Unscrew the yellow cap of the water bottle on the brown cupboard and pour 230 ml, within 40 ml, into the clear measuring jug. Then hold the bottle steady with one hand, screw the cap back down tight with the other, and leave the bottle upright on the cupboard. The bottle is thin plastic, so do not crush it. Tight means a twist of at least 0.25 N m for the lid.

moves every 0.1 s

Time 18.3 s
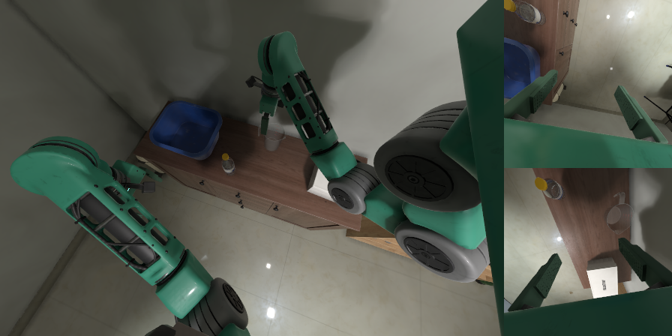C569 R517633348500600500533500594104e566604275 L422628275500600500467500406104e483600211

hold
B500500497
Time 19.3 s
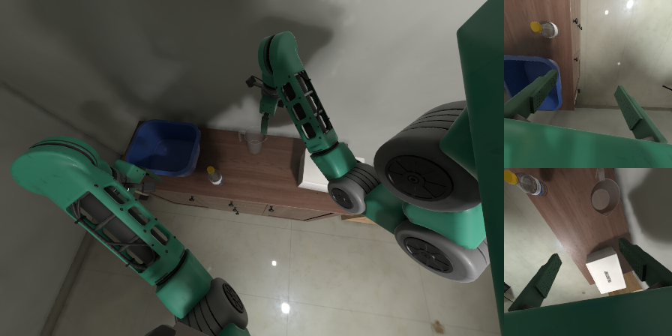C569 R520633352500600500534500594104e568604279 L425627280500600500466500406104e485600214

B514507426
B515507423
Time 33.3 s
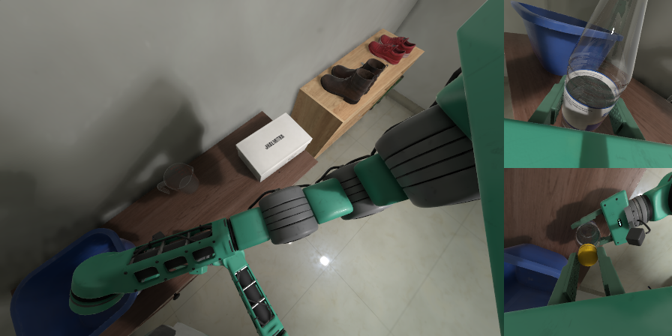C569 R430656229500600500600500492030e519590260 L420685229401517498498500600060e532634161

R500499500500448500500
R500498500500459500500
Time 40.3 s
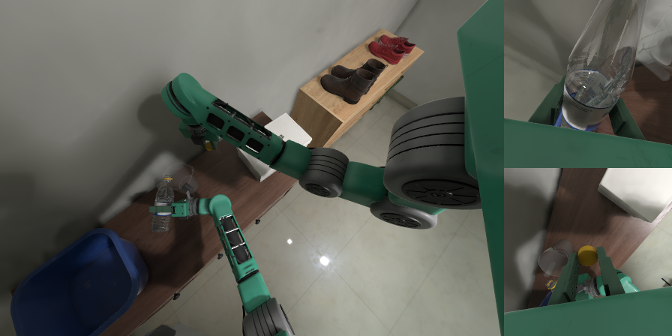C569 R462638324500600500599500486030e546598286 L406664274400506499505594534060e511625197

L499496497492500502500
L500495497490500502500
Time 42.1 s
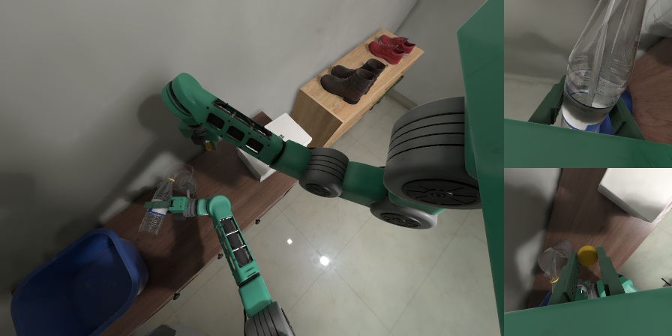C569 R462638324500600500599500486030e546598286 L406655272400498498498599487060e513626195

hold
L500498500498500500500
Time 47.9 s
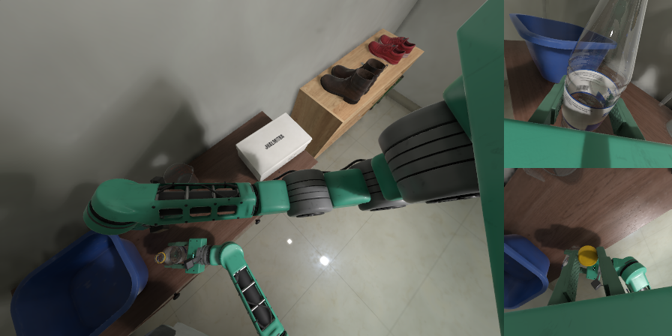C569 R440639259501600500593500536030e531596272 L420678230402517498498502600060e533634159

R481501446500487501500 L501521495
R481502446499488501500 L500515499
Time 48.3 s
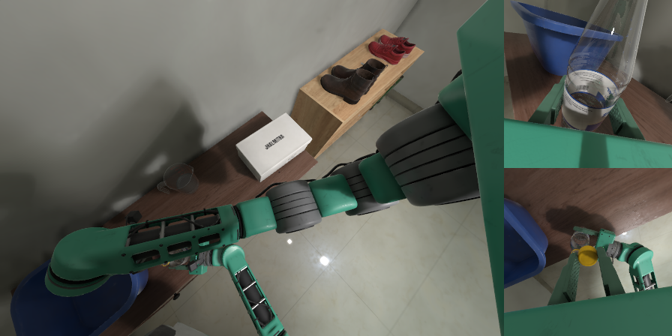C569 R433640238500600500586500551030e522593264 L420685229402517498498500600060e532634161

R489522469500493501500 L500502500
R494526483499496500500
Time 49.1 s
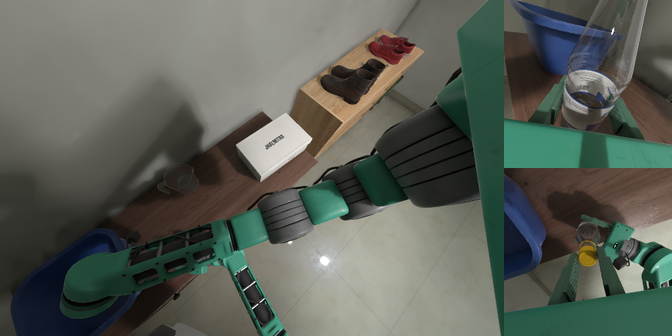C569 R430653229500600500582500557030e519596260 L420685229402517498498500600060e532634161

hold
R499500501
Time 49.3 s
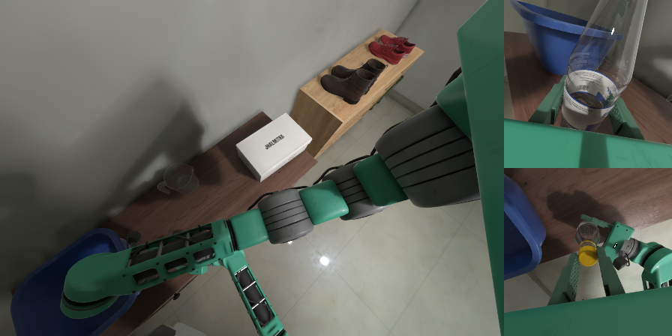C569 R430653229500600500582500557030e519596260 L420685229402517498498500600060e532634161

R499502501
R499503501
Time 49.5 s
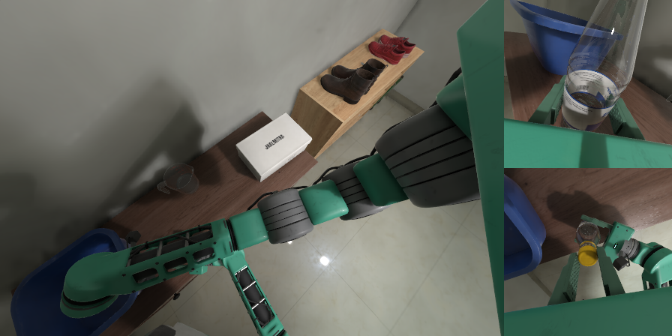C569 R430653230500600500582500557030e519596260 L420685229402517498498500600060e532634161

R500503500
R500504500
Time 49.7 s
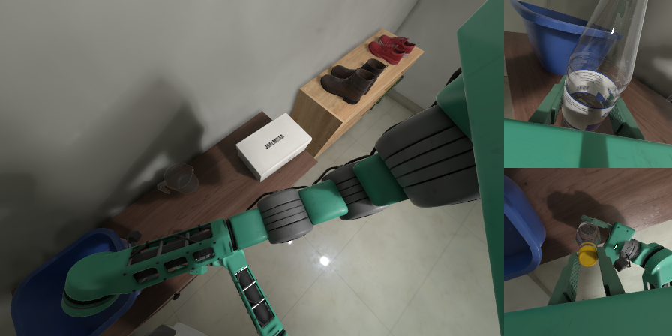C569 R429653230500600500582500557030e519596260 L420685229402517498498500600060e532634161

R500505500
R500506500
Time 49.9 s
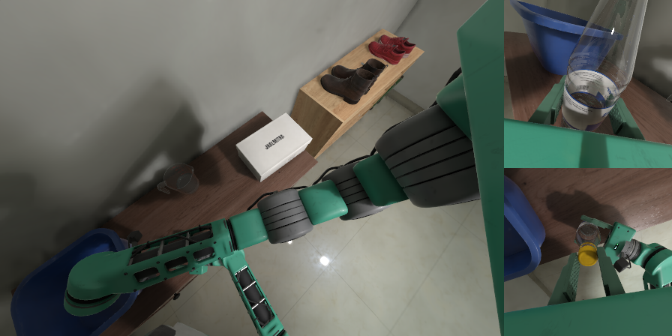C569 R430654230500600500582500557030e519597260 L420685229402517498498500600060e532634161

R500505500
R500504500
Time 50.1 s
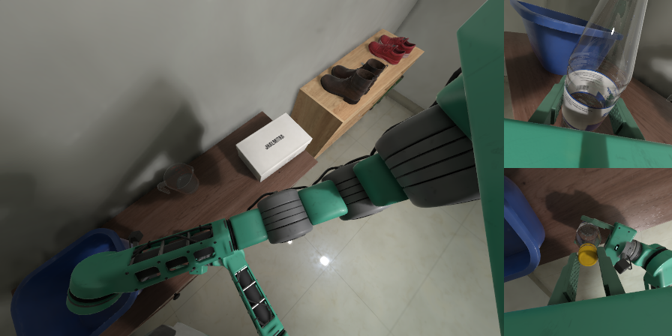C569 R429655230500600500582500557030e519597260 L420685229402517498498500600060e532634161

R500503500
hold
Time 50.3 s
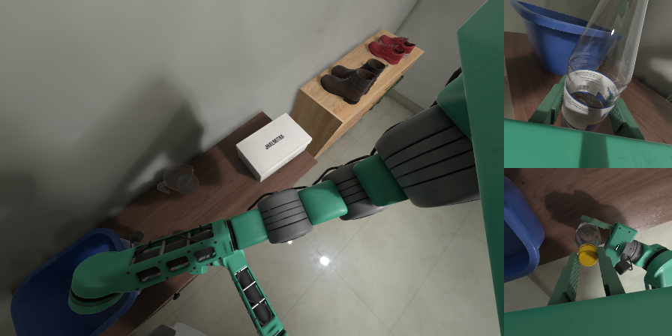C569 R430656229500600500582500557030e519597260 L420685229402517498498500600060e532634161

hold
hold
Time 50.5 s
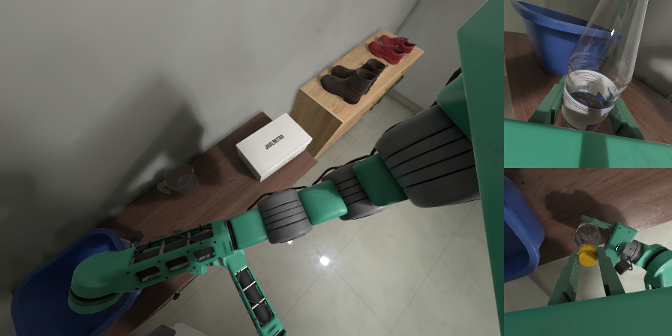C569 R430656229500600500582500557030e519597260 L420685229402517498498500600060e532634161

R500501501501512501500
R500501501501525501500
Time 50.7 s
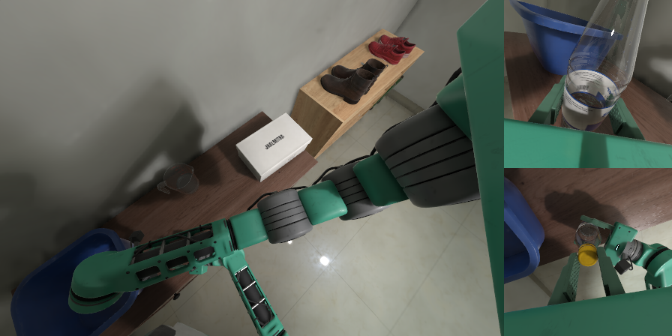C569 R430656229500600500583500556030e519597260 L420685229402517498498500600060e532634161

R500501501500541500500
R500501501500553500500
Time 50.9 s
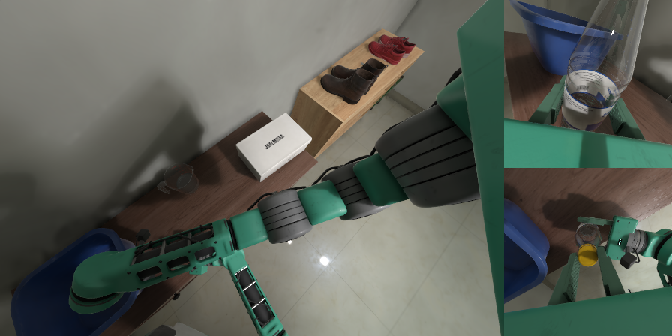C569 R430656230500600500595500530030e519598260 L420685229401517498498500600060e532634161

R500501500501560500500
R500501500501561500500
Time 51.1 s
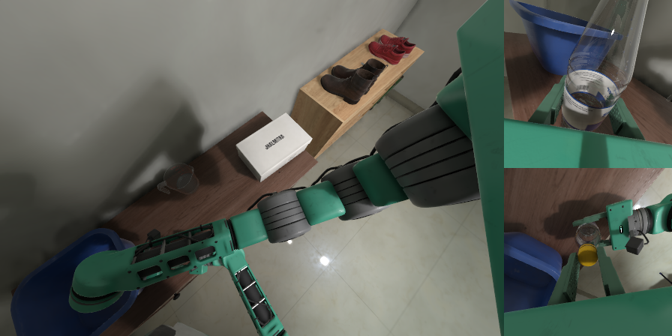C569 R430656230500600500599500490030e519600260 L420685229401517498498501600060e532634161

R500501500501561500500
R500501501500561500500
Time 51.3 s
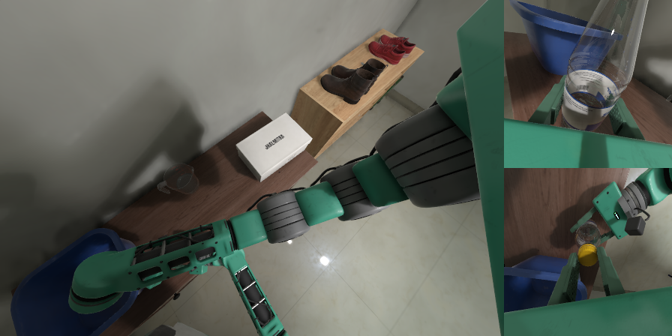C569 R430656230500600500592500460030e519601260 L420685229401517498498500600060e532634161

R500501500500561500500
R500501500501560500500
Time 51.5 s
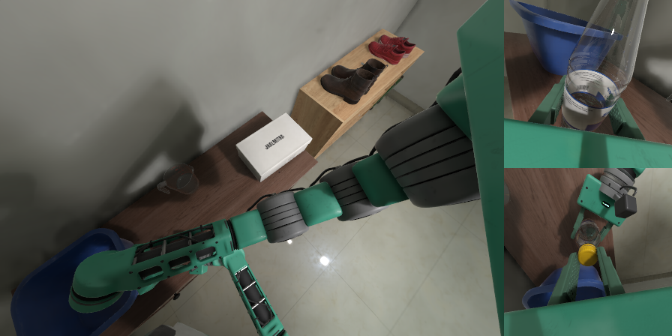C569 R429656230500600499560499420030e519603260 L420685229401517498498501600060e532634161

R500501500501561500500
R501501500500561501500
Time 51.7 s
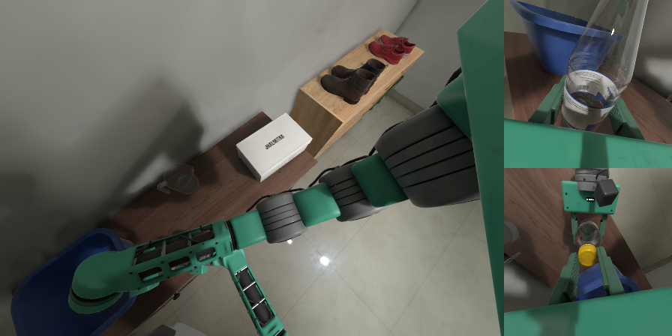C569 R429656229500600500522500403030e518604260 L420685229401517498498500600060e532634161

R500501501500561501500
R500501500500561500500
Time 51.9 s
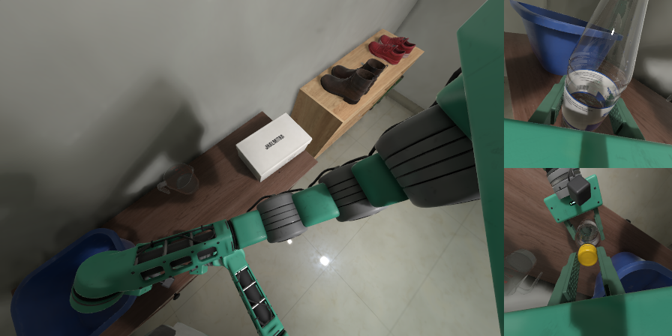C569 R430657230500600500481500402030e519605260 L420685229401517498498500600060e532634161

R500501500500561500500
R500501500501562500500
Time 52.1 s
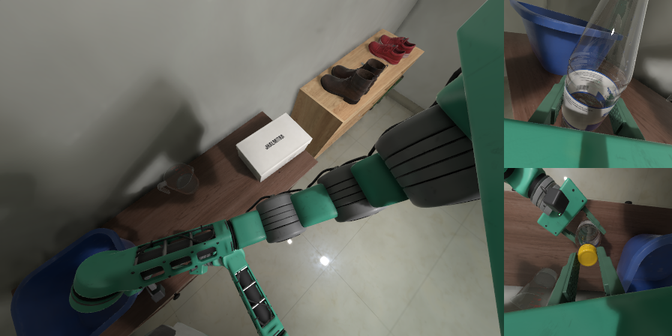C569 R430657230500600500443500418030e518606260 L420685229401517498498500600060e532634161

R500501500500561500500
R500501500500561500500
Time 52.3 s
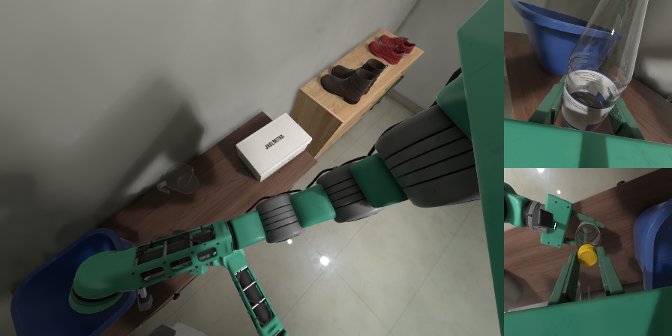C569 R430657230500600500415500448030e518607260 L420685229401517498498500600060e532634161

R500501500500561500500
R500501500501561500500
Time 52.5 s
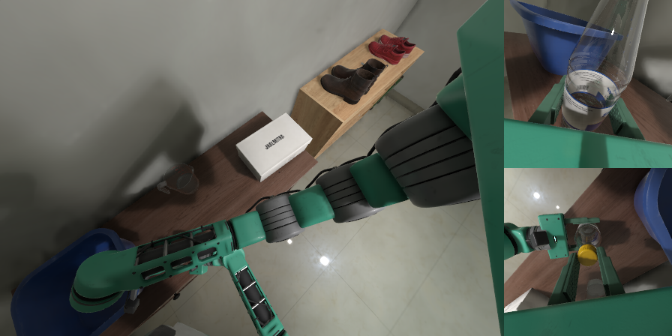C569 R430657230500600500401500487030e518608260 L420685229401517498498500600060e532634161

R500501500500557500500
R500501500500553501500
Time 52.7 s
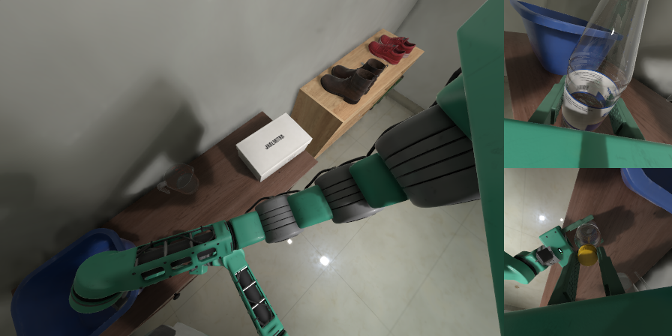C569 R430657230500600500402500518030e518609260 L420685229402517498498500600060e532634161

R500501500500545500500
R500501500500537500500
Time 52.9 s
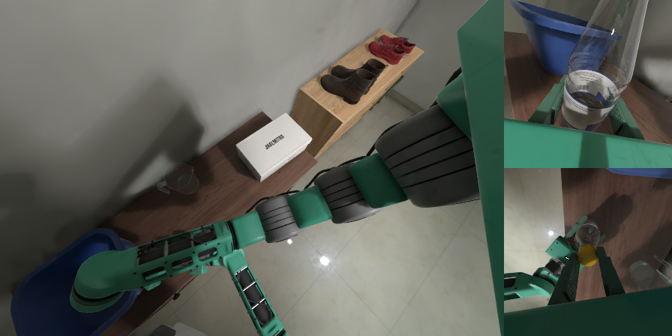C569 R430657230500600500417500556030e518610260 L420685229401517498498500600060e532634161

R500501500500528500500
R500501500500522501500 L500500500500499500500
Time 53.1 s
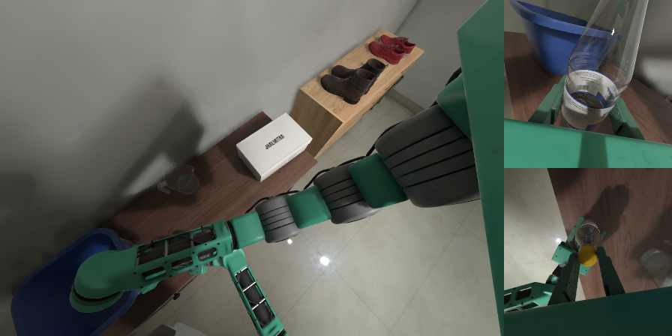C569 R430657230500600500427501569030e518610260 L420685229402517499499500600060e532634160

R500501500500515500500
R500501500500509500500
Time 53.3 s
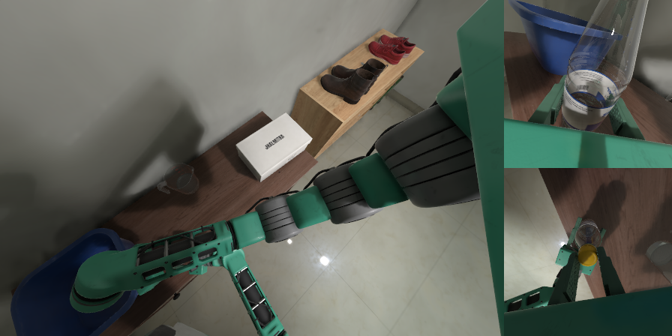C569 R430657230500600500437500577030e518610260 L420685229401517499499500600060e532634160

R500501501500505500500
hold
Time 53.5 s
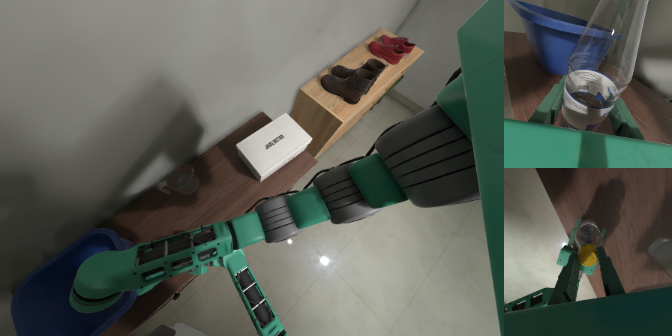C569 R430657230500600500440501580030e518610260 L420685229401517499499500600060e533634160

hold
hold
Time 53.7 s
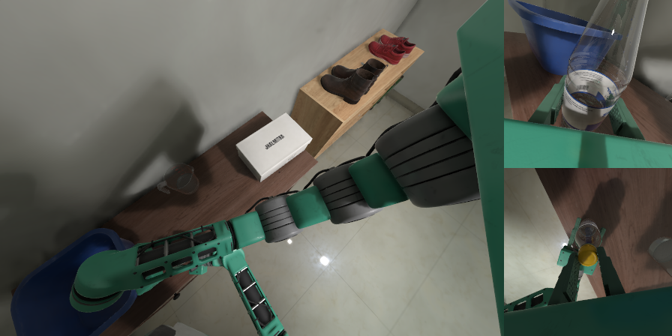C569 R430657230500600499441501581030e518610260 L420685229401517499499500600060e532634160

R500501500 L500499500500500500500
hold
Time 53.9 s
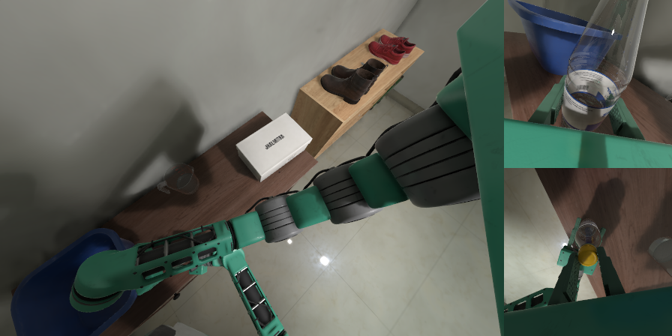C569 R430657230500600499441501581030e518610260 L420685229401517500500500600060e533634160

hold
hold
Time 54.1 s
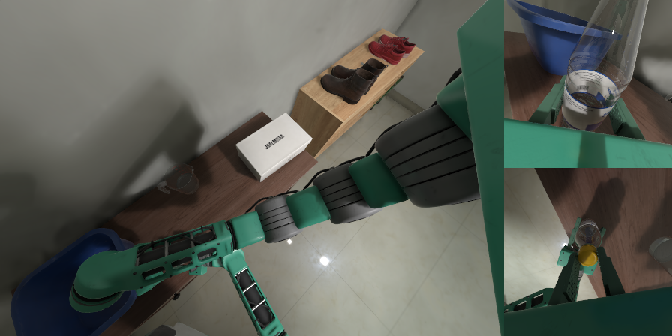C569 R430657230500600500441501581030e518610260 L420685229401517500500500600060e533634160

R500501501501500500515 L500500500500499500520
hold
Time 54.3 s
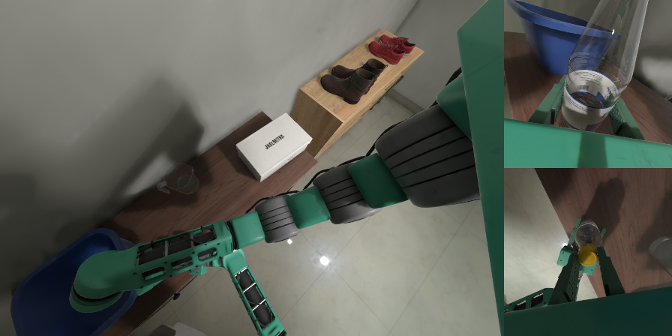C569 R430657230500600500441500581030e518610260 L420685229401517500500500600060e533634160

hold
hold
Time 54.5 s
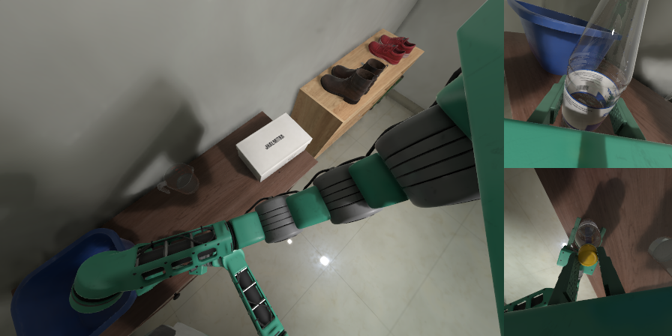C569 R430657230500600500441500581030e518610260 L420685229401517500500500600064e533634160

hold
R500500500
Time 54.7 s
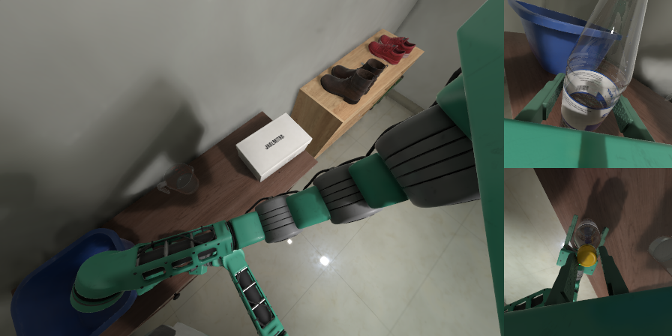C569 R430657230500600500441500581036e518610260 L420685229401517499499500600077e532634160

R499499499500500501500
hold
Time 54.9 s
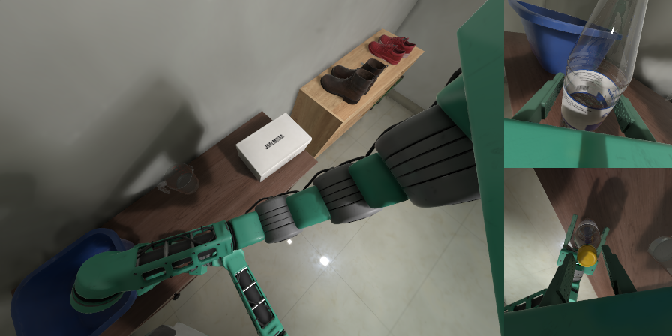C569 R430657230500600500441500581045e518610259 L420685229401517499499500600080e532634160

R500498500500500500514 L502500500500500500524
R500494500 L508499500500499500500
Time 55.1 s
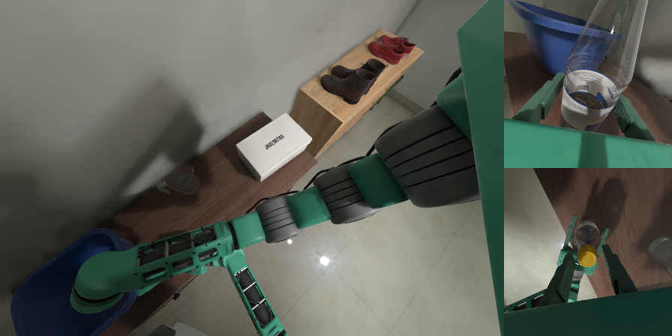C569 R430657230500600500441500581050e518610260 L420685229401517499499500600080e533634160

R500486500 L517498500
R500476500 L528496500500499500500
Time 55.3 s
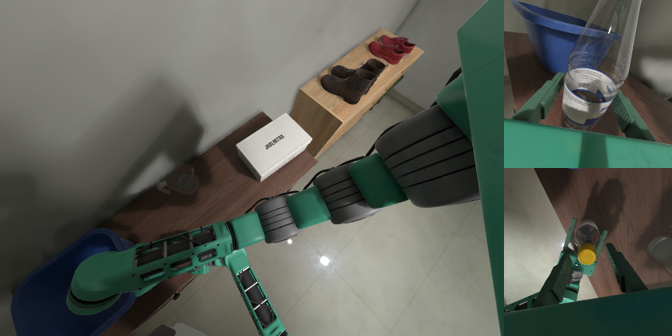C569 R429656230500600500441500581059e518610259 L422685229401517498498500600080e533634159

R500469500 L537494500
R500465499 L542492500
